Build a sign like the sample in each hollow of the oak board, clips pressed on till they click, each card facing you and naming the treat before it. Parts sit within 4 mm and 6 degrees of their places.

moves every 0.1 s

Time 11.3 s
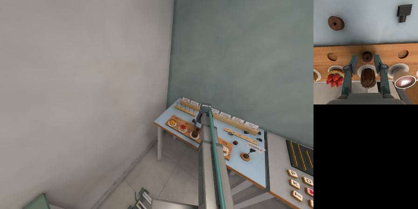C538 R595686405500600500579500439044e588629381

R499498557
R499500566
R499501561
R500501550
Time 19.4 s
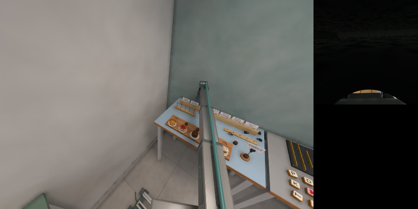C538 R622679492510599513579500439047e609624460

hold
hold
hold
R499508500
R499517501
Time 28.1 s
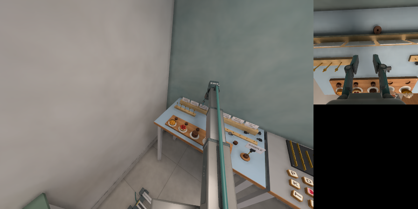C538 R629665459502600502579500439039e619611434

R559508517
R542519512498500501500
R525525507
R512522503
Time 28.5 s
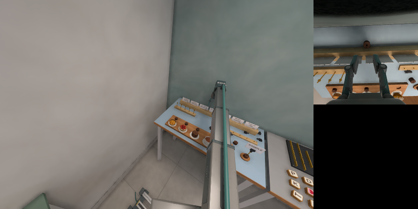C538 R645669463500600500579500439039e635614441

R505515501
hold
hold
hold
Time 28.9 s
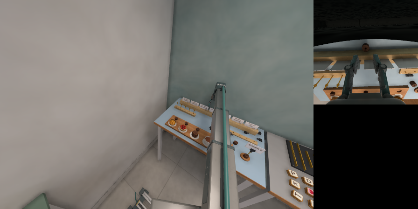C538 R646673463500600500579500439039e636617441

hold
R500508500
R500518501
R500529501
R500535501
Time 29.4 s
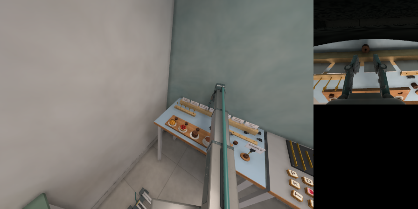C538 R646677464500600500579499439039e636621441

R500538500
R500538500
R500533500
R500527500
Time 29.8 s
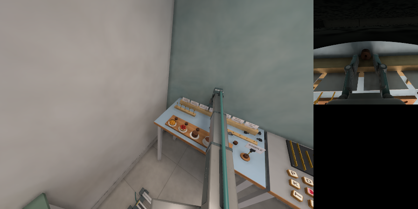C538 R646688464500600500579499439039e636631441

R500517500
hold
hold
hold
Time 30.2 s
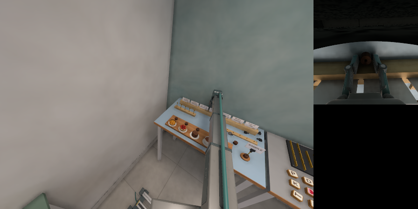C538 R646693464500600500579499439039e636635441

R500501500500500500483
hold
hold
hold
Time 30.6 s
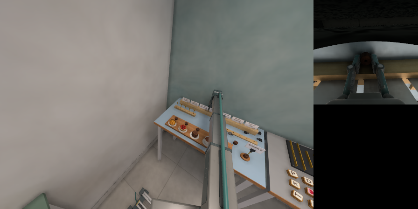C538 R646693464500600500579499439029e636635441

hold
hold
R500500500500500500492
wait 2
R500490500
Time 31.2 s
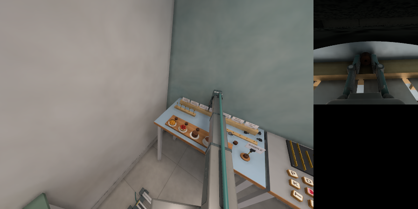C538 R646693464500600500579499439029e636635441

R500479500
R500460500
R499444499
R499431498
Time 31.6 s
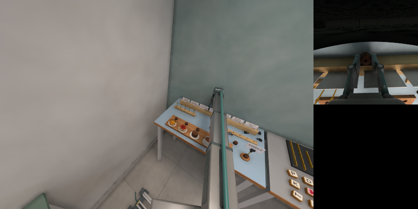C538 R646683464501600500579499439029e636627441

R497427494
R493435485
R487451474
R479473457
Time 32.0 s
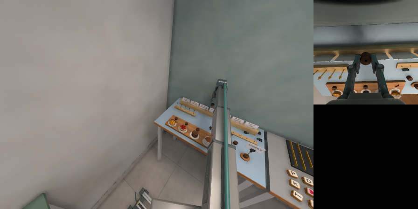C538 R645663460501600500579500439029e634608438

R472492443
R467506433
R464514427
R464519425
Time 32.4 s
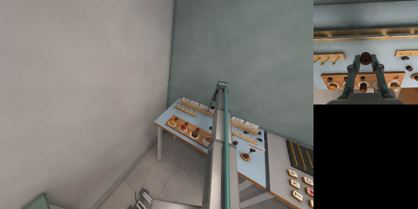C538 R635662442501600500579500439029e625608419

R465521424
R467523424
R470526424
R474530424
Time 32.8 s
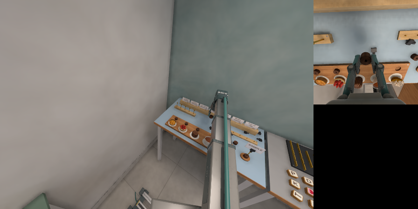C538 R625669418501600500579500439029e615614395

R477532424
R481533428
R485532433
R490527446
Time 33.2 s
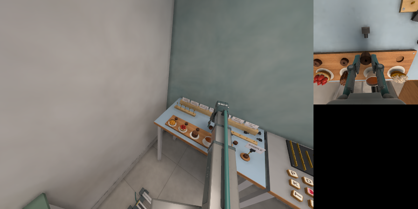C538 R619679395500600500579500439029e608623373

R494520461
R497513477
hold
hold
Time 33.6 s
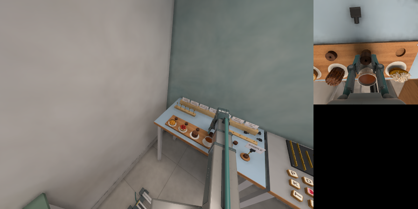C538 R617684385500600500579500439029e606627363

hold
hold
R500506499
R500511499
R500515499
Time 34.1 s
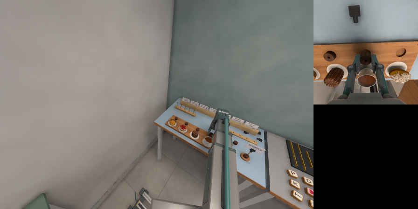C538 R617686385500600500579499439029e606629363

R500515499
R500513500
R500511500
hold
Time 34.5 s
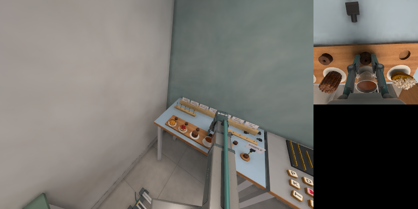C538 R617690385500600500579499439029e606632362

hold
hold
hold
R500501500500500500515
hold
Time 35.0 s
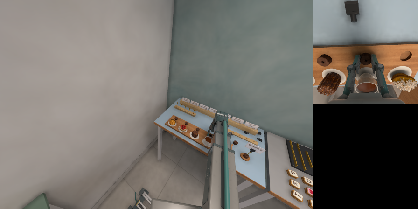C538 R617691385501600500579499439029e606633362

hold
hold
hold
hold
R500495500
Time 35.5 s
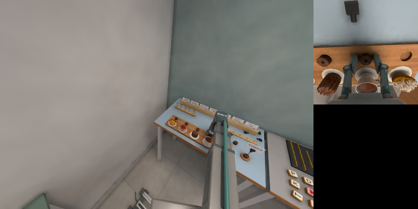C538 R617691385501600500579499439044e606633362

R500486500
R505481498
R515482495500500500503
R532488490500500500503
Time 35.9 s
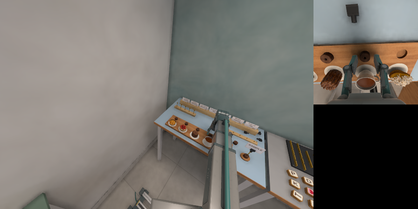C538 R619687384501600500579499439044e607629362

R550494484500500501503
R566498479
R577500476
R581501475
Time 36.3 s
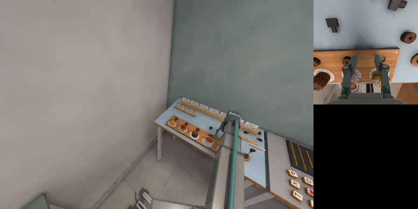C538 R636685379499600500579500439047e623628358

R580501475500500499500
R570501478
R555500483
R537500488
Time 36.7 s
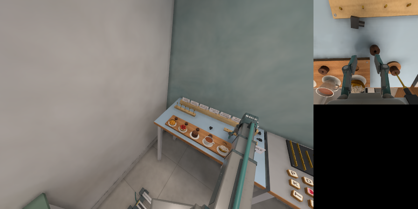C538 R659685372500600500579500439047e643628353

hold
hold
hold
hold
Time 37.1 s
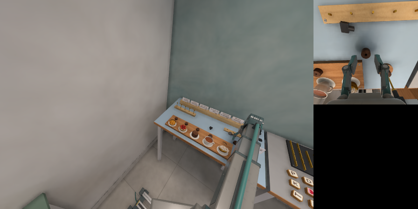C538 R664685370500600500579500439047e647628352

hold
R500508500
R500516500
R500522500
R500522500
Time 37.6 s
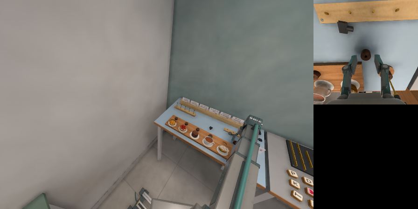C538 R664689370500600500579500439047e647632352

R500515500
hold
hold
hold
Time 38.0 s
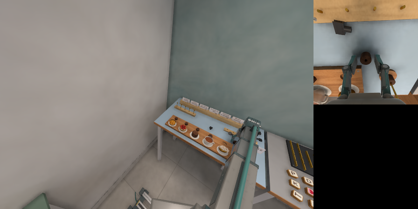C538 R664693370500600500579500439047e647635352

R500500500500500500475
hold
hold
hold
hold
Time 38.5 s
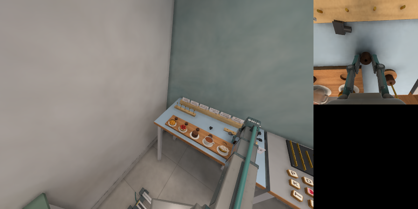C538 R664693370500600500579500439032e647635352

hold
hold
R500500500500500500492
hold
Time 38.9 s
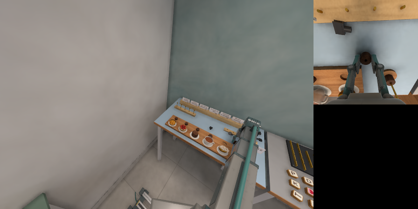C538 R664693370500600500579500439029e647635352

hold
hold
hold
R500493500
R499484500
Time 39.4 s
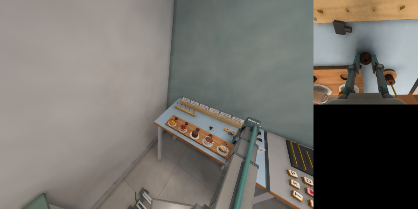C538 R664692370500600500579500439029e647635352

R493475499
R484471498
R470476497
R458484496
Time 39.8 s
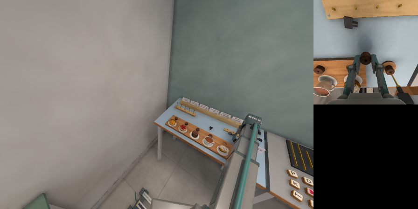C538 R658684370500600500579500439029e643628351

R450495495
R447501495
R455504495
R465504497
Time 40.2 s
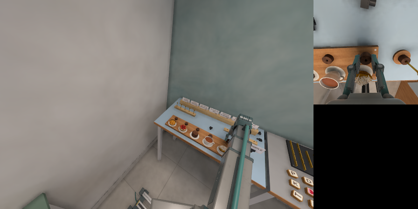C538 R643684368501600500579499439029e629627349

R479502498
hold
hold
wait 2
R500506499
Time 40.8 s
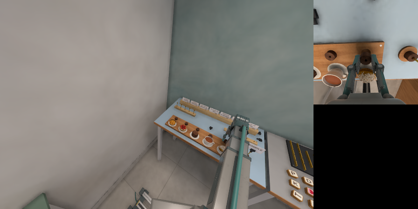C538 R639684368500600500579500439029e624627348

R500512499
R500516499
R500516499
R500514499
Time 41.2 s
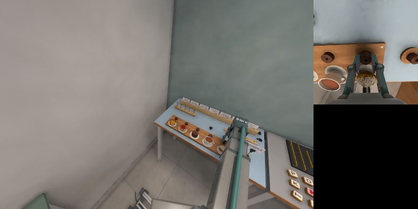C538 R639688368500600500579500439029e624631348

R500511500
R500508500
hold
hold
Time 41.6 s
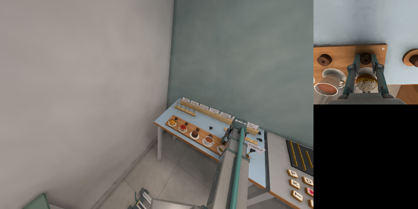C538 R639691367500600500579500439029e624633348

hold
R500501500500500500515
hold
hold
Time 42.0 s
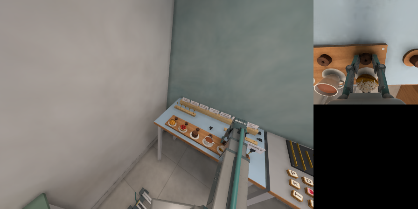C538 R639691368500600500579500439039e624633348

hold
hold
hold
R500495500
R501487500
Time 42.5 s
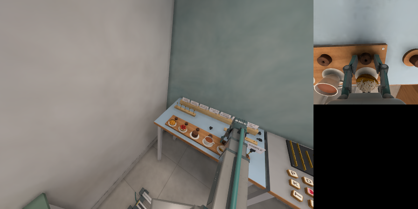C538 R639691367500600500579500439044e624633347

R506481500499503501490
R516482501497508503500
R533487504494516506500
R552493506491525509500
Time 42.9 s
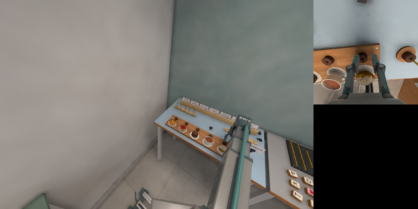C538 R645685368497600497573500432034e629629349

R568496508489532513500
R580497508489537516500
R585497509490540518500
R587497510491541520500
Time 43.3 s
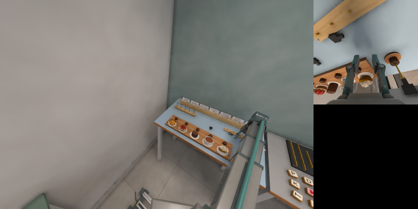C538 R669684371477597491542501409034e659629358

R588497510493541521500
R588497511495541521500
R589497511498541521500
R588497511501541521500
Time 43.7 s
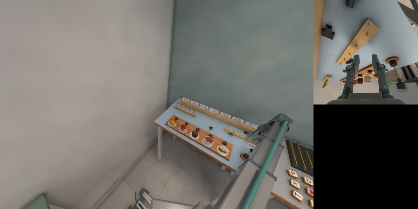C538 R696683375454589501498500400034e698632360

R583498510503538520500
R573500509504534518500
R556506508504526514500
R537513505503518509500
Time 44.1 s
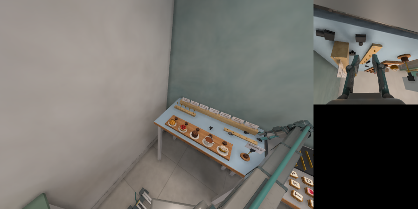C538 R716683378443579521466500406034e727637353

R521515503
R509512502501505501500
R504506500500502500500
R501503500
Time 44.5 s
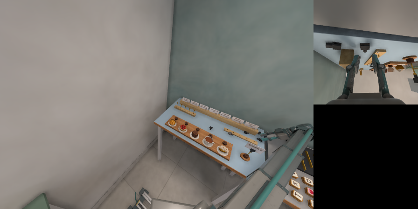C538 R721687378442577527458500409034e733642351

hold
hold
hold
R501507500500501500500
R501513500500503500500
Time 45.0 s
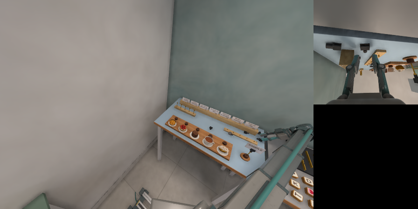C538 R722688378442577527458500409034e733642351

R501519500
R501518500
R500513500
hold
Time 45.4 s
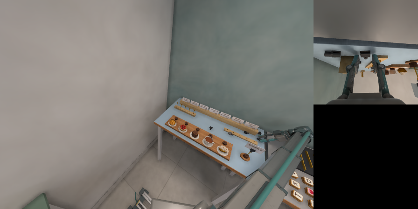C538 R722693378442577528456500410034e733647350

R500503500
hold
R500501500500500500466
hold
R500500500
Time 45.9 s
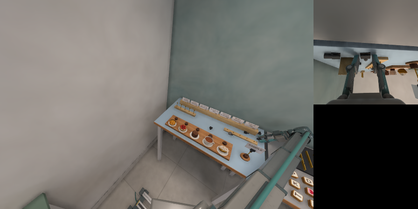C538 R722694378442577528456500410034e733648350

hold
hold
hold
hold
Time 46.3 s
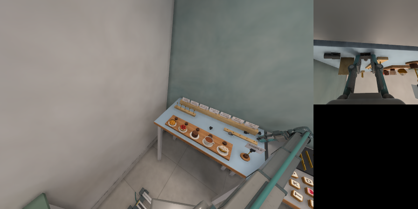C538 R722694378442577528456500410025e733648350

hold
hold
hold
R500491500
R499481501
